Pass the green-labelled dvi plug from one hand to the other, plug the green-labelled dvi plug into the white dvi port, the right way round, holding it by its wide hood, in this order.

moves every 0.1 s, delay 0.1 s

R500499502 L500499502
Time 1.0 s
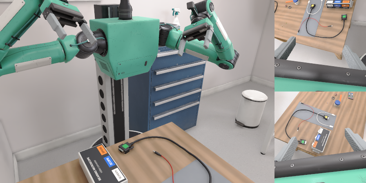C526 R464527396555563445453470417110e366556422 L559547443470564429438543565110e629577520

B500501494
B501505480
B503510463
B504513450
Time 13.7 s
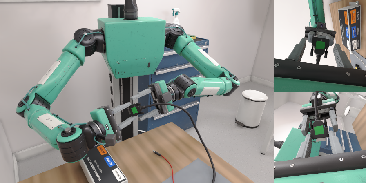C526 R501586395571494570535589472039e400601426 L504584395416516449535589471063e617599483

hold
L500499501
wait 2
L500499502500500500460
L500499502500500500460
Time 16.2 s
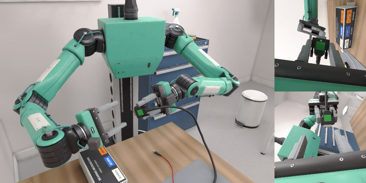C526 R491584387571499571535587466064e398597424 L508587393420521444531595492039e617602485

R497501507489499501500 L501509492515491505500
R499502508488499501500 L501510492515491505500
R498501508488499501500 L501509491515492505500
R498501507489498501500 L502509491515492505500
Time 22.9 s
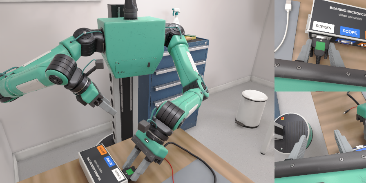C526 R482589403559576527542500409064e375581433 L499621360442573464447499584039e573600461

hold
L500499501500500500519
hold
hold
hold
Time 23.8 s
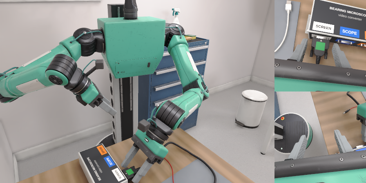C526 R482589403559576527542500409064e375581433 L500620361442573464447499585058e574600461

L511482508
L515475510
L517471512
L518466512
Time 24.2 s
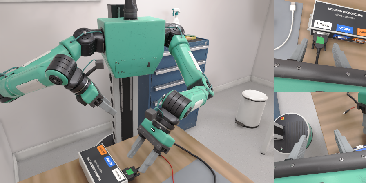C526 R482589403559576527542500409064e375581433 L506610364442573464446500584058e581598462

L518465512
L516467511e511492499
L513473509
L510480506
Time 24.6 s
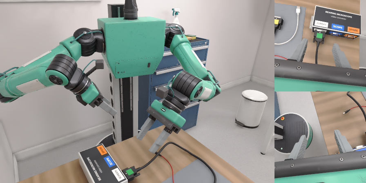C526 R482589403559576527542500409064e375581433 L513597369442573464447500585058e587595462

L507486505
L503493504
hold
L500499501
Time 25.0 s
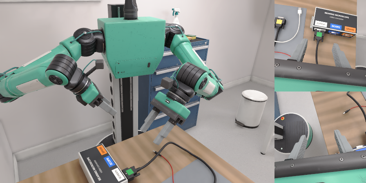C526 R482589403559576527542500409064e375581433 L515593370442573464447499585058e588594462

hold
hold
hold
hold
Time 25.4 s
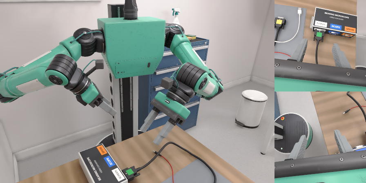C526 R482589403559576527542500409064e375581433 L514593370442573464447499585058e588594462

hold
hold
hold
hold
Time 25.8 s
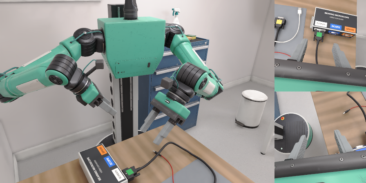C526 R482589403559576527542500409064e375581433 L514593370442573464447499585058e588594462

done
